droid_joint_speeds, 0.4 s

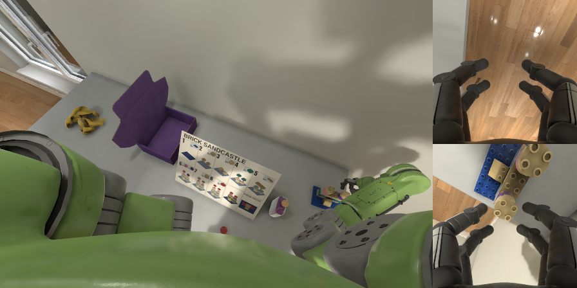R joints 52 5 20 75 138 123 66, 344 -537 102, 2 -1 -100, 95 33 1, 48, tips 19 -32 146, 18 33 147, -18 26 146, -18 -26 146. L joints 98 -31 58 90 108 161 10, 37 505 222, 0 0 -100, -100 0 0, 46, tips 18 31 147, 18 -31 147, -18 -31 147, -18 31 147. Torso joints 836. Base. Camera 94 10 882, 45 8 -89, 17 -98 0

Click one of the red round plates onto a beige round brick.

[0.00, -0.02, 0.04, 0.02, -0.04, 0.06, -0.03, 0.66, 0.000, 0.007, -0.001, 0.000, -0.011, -0.001, 0.000, -0.009, -0.001, 0.000, 0.009, -0.001, 0.00, 0.00, 0.00, 0.00, 0.00, 0.00, 0.00, 0.64, 0.000, 0.000, 0.000, 0.000, 0.000, 0.000, 0.000, 0.000, 0.000, 0.000, 0.000, 0.000, 0.000, 0.000, 0.000, 0.000]
